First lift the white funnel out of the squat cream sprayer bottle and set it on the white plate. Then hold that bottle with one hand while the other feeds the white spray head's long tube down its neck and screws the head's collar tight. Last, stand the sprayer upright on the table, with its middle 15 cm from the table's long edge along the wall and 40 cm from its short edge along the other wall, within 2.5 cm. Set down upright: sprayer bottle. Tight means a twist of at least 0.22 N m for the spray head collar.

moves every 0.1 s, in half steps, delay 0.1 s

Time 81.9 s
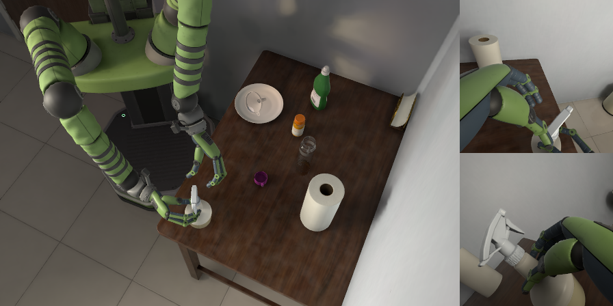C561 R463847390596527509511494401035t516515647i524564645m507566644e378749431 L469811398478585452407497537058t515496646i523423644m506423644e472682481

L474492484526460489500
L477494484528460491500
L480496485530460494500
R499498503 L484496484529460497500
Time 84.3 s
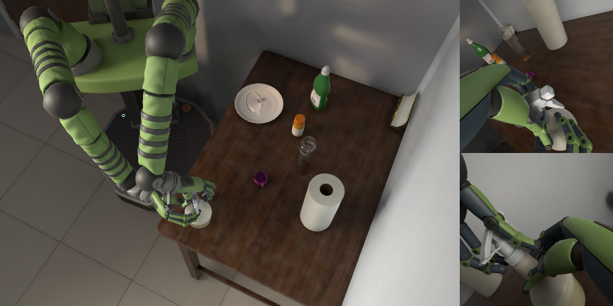C561 R463847390596527509510494401035t516515647i524564645m507566644e378749431 L463835389499600500407499463059t515496645i523423644m506423644e454713449

Rt505532499i495473488 Lt500499500
hold
L502500503
hold
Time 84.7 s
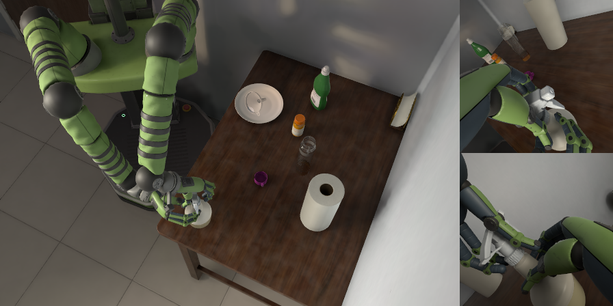C561 R463847390596527509511494401036t516514647i523564645m507566644e378749431 L463835389499600500407499463058t515496645i523423644m506423644e454713449

hold
hold
L501496502i500503500m500503500
Rt504532499i496474489 L501496502501500497500i500506500m500505500
Lm500505500
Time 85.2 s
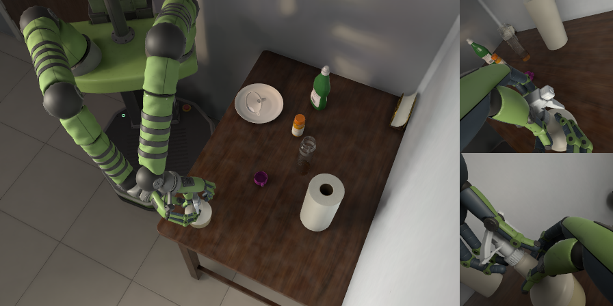C561 R463847390596527508511494401036t517514647i523564645m507566644e378749431 L464835390499600500407499463057t515496645i523424644m506424644e454713449

Li500506500m500505500
Li500506500m500505500
Li500506500m500505500
Li500506500m500505500
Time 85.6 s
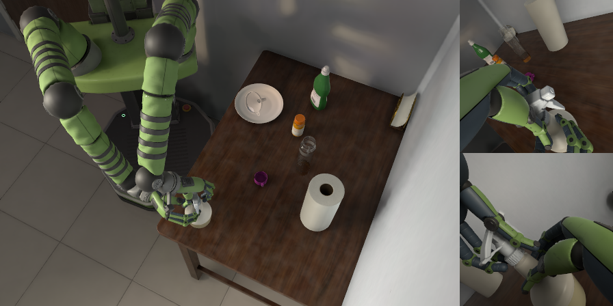C561 R463846390596527508511494401036t516514647i522564645m507566644e378749431 L464835390501600501407501463049t515496645i523432644m506431644e453714449

Li500506500m500505500
Li500506500m500505500
Li500501500m500505500
Rt503531499 Lm500505500
